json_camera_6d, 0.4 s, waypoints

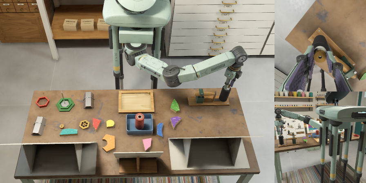R 529 -40 1811, -1 62 78, -71 55 -44, 26. Base. Camera 1551, 1 -62 -78
{"arm": {"position": [0.529, -0.040, 1.811], "rotation": [0.706, 0.558, -0.435, -0.708, 0.550, -0.444], "gripper": 0.026}, "base": [0.000, 0.000, 0.000]}

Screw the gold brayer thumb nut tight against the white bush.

{"arm": {"position": [0.529, -0.040, 1.811], "rotation": [0.127, 0.778, -0.615, -0.992, 0.095, -0.084], "gripper": 0.018}, "base": [0.000, 0.000, 0.000]}
